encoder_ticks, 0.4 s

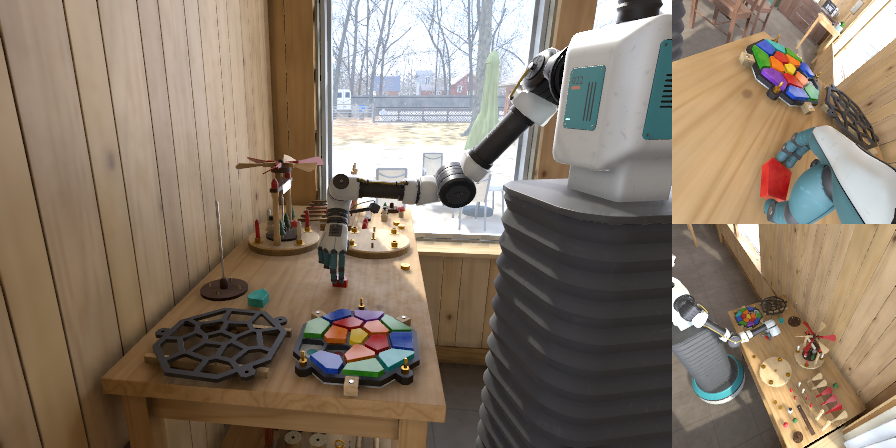R joints 23 25 69 59 -88 -81, 468 -327 29, 0 0 -100, 29 96 0, 48, tips 15 15 124, 24 77 125, 6 77 126, -10 40 66, -21 39 59. Torso joints 461. Base. Camera 629 714 489, -14 -95 -29, -99 15 0
2314,2332,2830,2724,1045,1121,48,15,15,124,24,77,125,6,77,126,-10,40,66,-21,39,59,461,0,0,2048

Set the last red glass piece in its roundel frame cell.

2315,2330,2824,2722,1048,1117,25,15,20,124,24,71,125,6,69,126,-10,40,66,-21,39,59,461,0,0,2048
